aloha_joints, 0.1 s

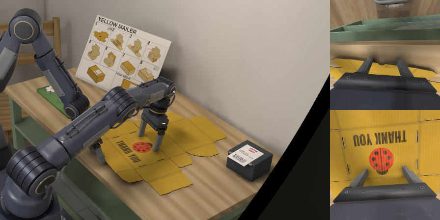R joints -13 77 7 34 -21 88 28, 607 -35 17, -23 2 -97, 10 100 0, 99. L joints -46 44 -16 119 -36 13 60, 397 -10 19, 29 -14 -95, 14 99 -10, 70. Torso joints 462. Base. Camera -441 -1342 1161, 56 65 -51, 78 -62 7
[-0.806, 0.762, -0.283, 2.084, -0.630, 0.234, 1.045, 0.64, -0.222, 1.345, 0.123, 0.598, -0.360, 1.534, 0.485, 0.90, 0.462, 0.000, 0.000, 0.000]

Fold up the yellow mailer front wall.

[-1.138, 0.873, -0.593, 2.143, -0.650, 0.047, 1.217, 0.64, -0.215, 1.366, 0.121, 0.607, -0.360, 1.524, 0.480, 0.91, 0.461, 0.000, 0.000, 0.000]
